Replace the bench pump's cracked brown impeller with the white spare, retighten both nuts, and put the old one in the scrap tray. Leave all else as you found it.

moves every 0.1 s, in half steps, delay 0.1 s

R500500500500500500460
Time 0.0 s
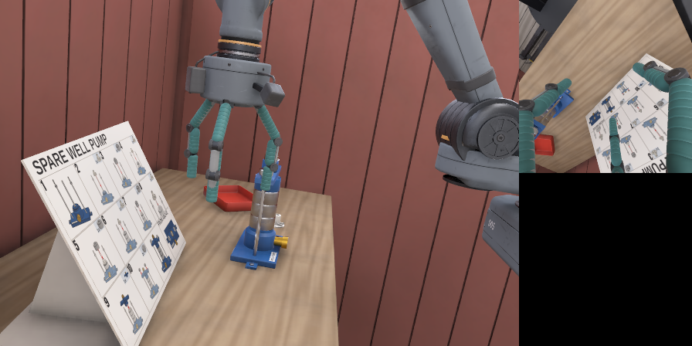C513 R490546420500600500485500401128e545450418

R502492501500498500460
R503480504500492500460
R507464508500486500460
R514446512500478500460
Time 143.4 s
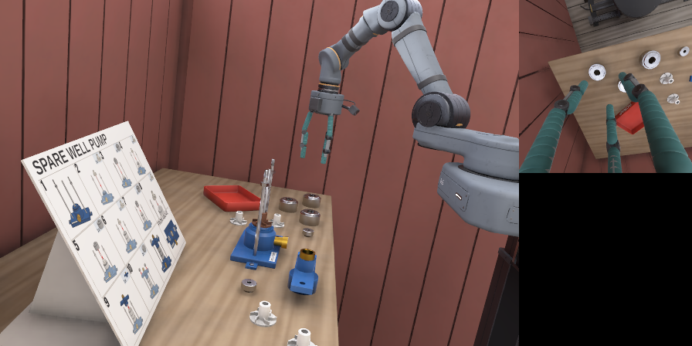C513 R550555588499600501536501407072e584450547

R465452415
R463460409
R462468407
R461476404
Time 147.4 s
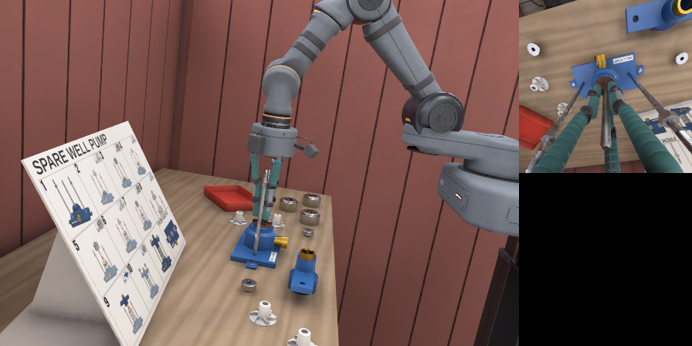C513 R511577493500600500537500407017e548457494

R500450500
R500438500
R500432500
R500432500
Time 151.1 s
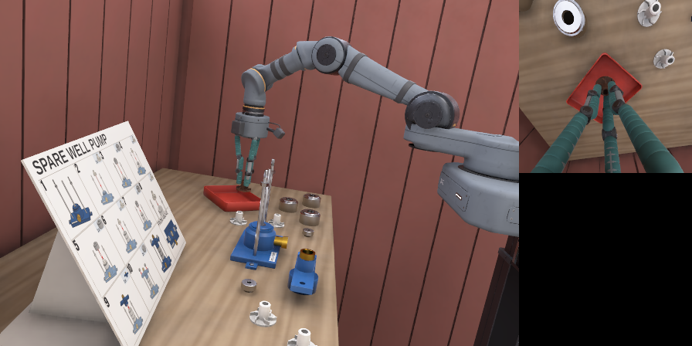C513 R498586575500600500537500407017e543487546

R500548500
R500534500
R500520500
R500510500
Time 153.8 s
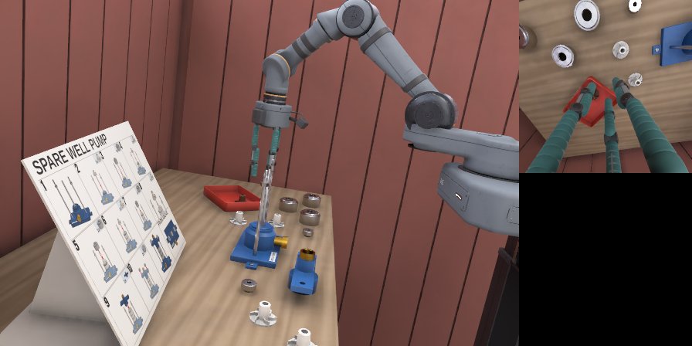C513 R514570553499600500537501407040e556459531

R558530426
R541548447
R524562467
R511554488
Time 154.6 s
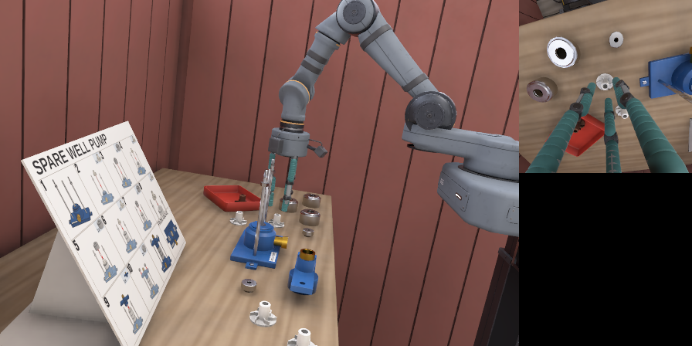C513 R524585540500600500537500407040e552461528

hold
R499520502
R495538504
R495542504
R499534502
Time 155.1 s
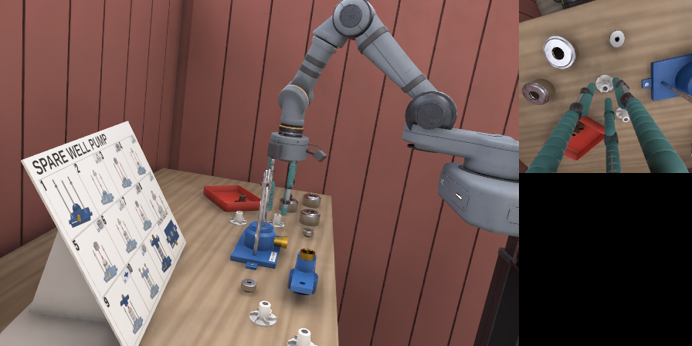C513 R523590541500600499537499407040e548466529

R500518500
hold
hold
R501500498500500500473
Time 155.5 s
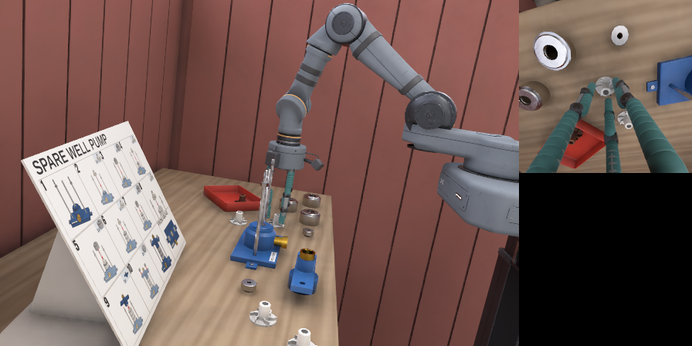C513 R523594541500600499537500407040e547467530

hold
hold
hold
hold
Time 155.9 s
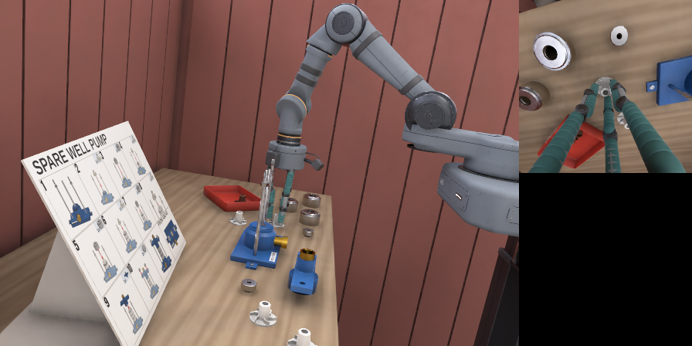C513 R523594541500600499537500407020e547467530

hold
hold
hold
R500484500
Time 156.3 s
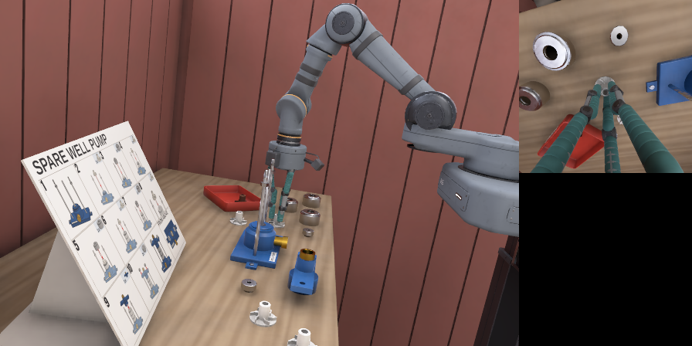C513 R523594541500600499537500407017e547467530

R500464500
R500440500
R500418500
R501402498
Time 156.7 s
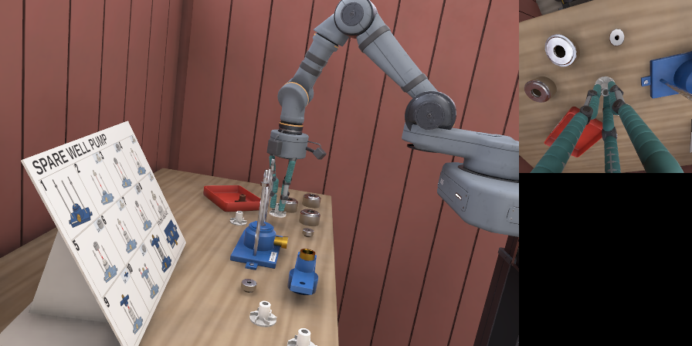C513 R523581541499600500537500407017e554459527

R499396497
R498394490501500498500
R496394482
R491398469
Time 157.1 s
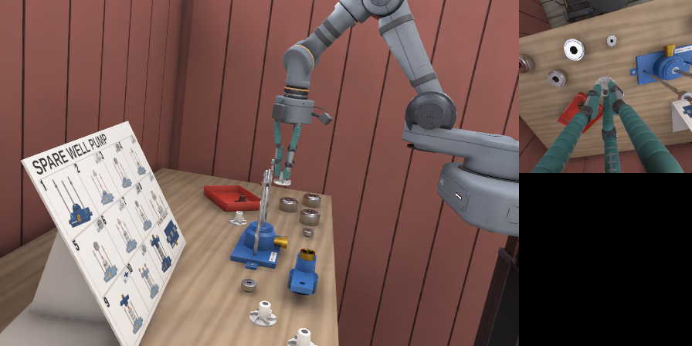C513 R523558539499600500537500407017e567448520

R487404455
R484418435
R478432419
R474454406
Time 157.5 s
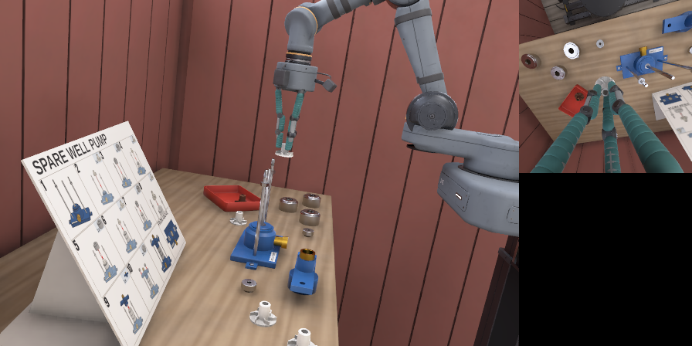C513 R520539526500600500537500407017e573444510

R473476399
R470490395
R473498399
R478510415
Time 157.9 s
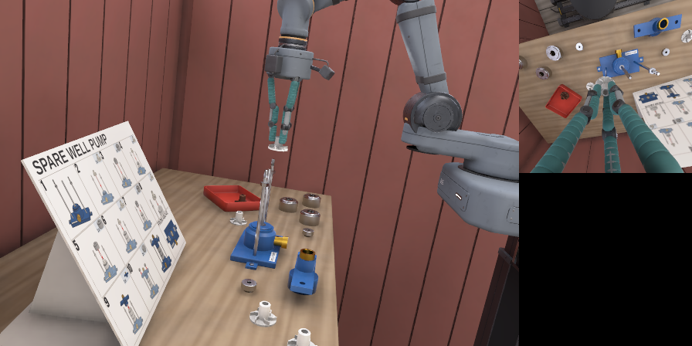C513 R513536503501600501537500407017e569444499

R482522435
R489532461
R496536482
R498528495
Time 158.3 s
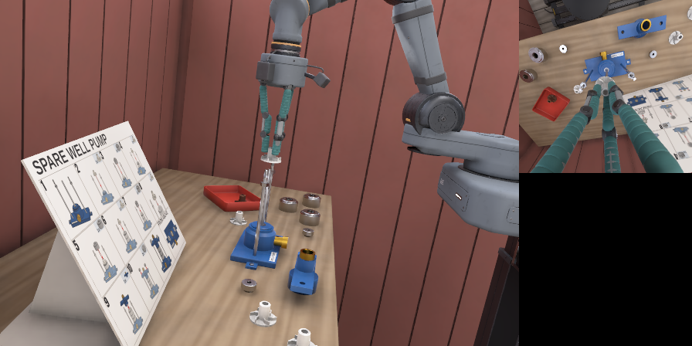C513 R511542493501600500537500407017e565446494

R500518500
R500516500
R500514500
R500508500
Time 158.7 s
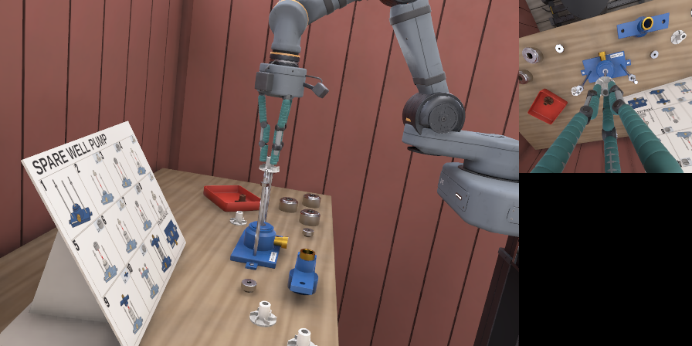C513 R511546493500600500537500407017e564447494

hold
hold
R500518500
R500540500
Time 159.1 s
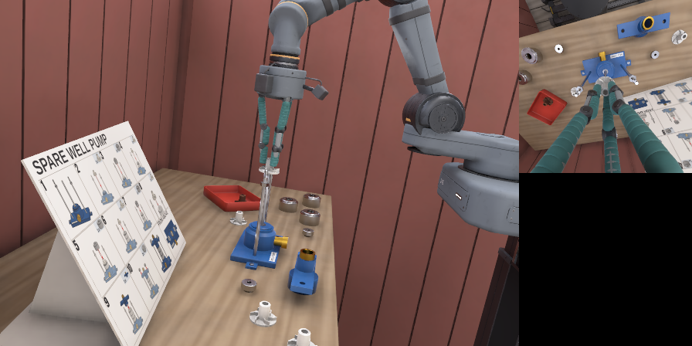C513 R511548493500600500537500407017e563447494

R499562502
R499574502
R500578500
R500576500
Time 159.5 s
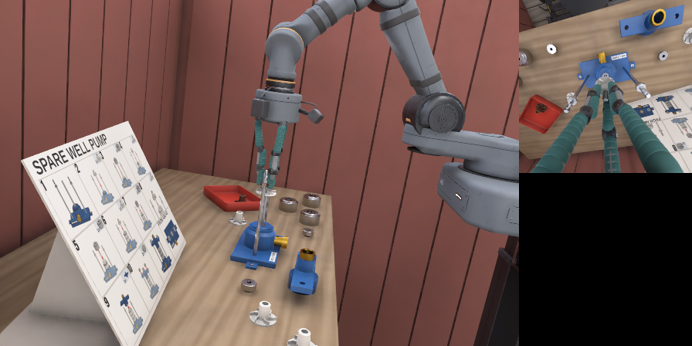C513 R511563493501600500537500407017e555451494

R500568500
R500556500
R502542501
R500526500
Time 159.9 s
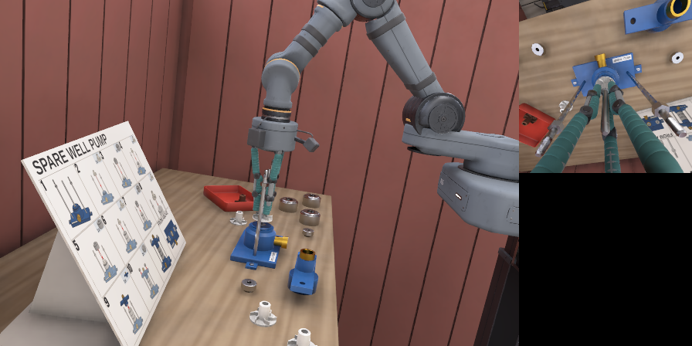C513 R511576493500600500537500407017e548457493

R500512500
hold
R500502500
hold
R500502500500500500516
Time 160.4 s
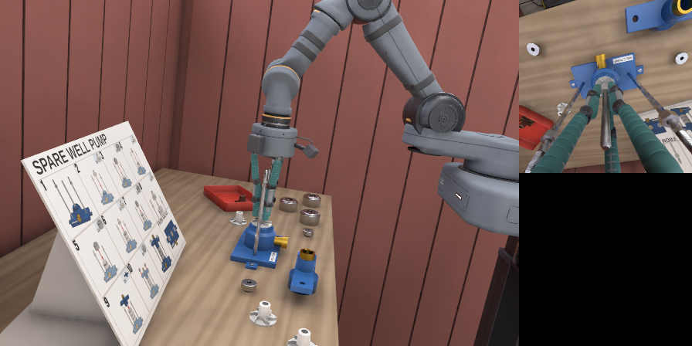C513 R511578493500600500537500407017e547458494

hold
hold
hold
hold
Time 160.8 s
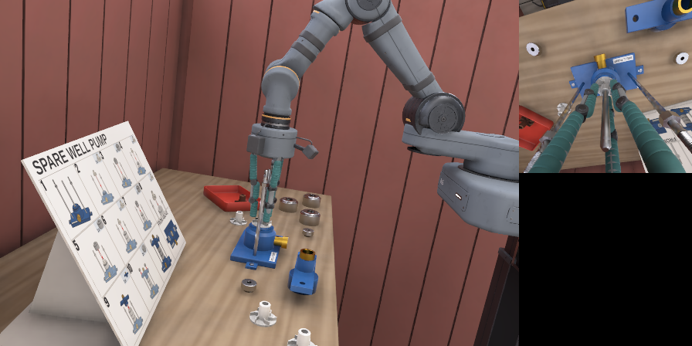C513 R511578493500600500537500407034e547458494

hold
hold
hold
R500486500
R500468500
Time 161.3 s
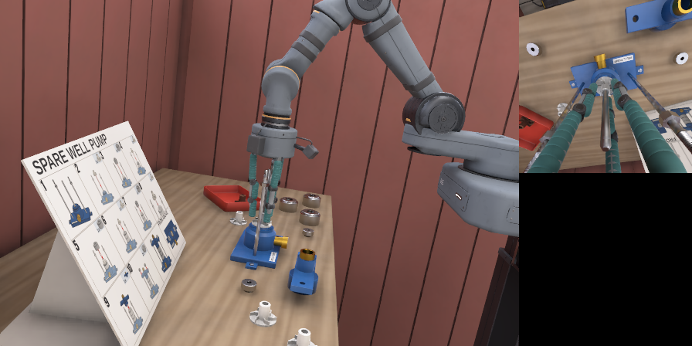C513 R511577493500600500537500407033e548457494

R500446500
R500428500
R500418500
R500414500
